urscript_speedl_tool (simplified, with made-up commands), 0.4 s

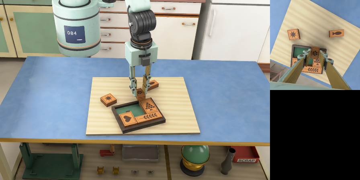R 46 814 1038, 1 100 1, 93 -1 36, 37. Camera 924, 2 62 79, 100 -3 0

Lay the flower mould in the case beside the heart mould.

speedl(in_tool([-0.052, -0.185, 0.013, 0.00, 0.00, 0.00]), a=5)
rq_move(215)
